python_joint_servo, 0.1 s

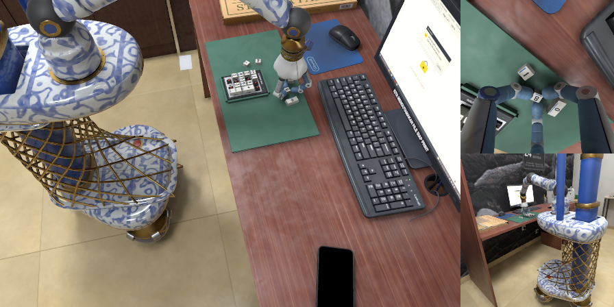R joints -7 65 -24 63 26 58 53, 657 -58 761, -1 -1 -100, 31 -95 1, 17, tips 0 -16 133, 15 9 133, -15 9 133. Torso joints 485. Base. Camera 484 -822 1672, -1 52 -85, 100 -5 -4
arm.servo_j([-0.120, 1.131, -0.426, 1.093, 0.446, 1.008, 0.930])
arm.gripper.move(0.017)
arm.move_thumb(0.000, -0.016, 0.133)
arm.move_index(0.015, 0.009, 0.133)
arm.move_middle(-0.015, 0.009, 0.133)
torso.move(0.485)
base.move(0.000, 0.000, 0.000)

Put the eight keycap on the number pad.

arm.gripper.move(0.001)
arm.move_thumb(0.000, -0.016, 0.132)
arm.move_index(0.012, 0.007, 0.132)
arm.move_middle(-0.012, 0.007, 0.133)
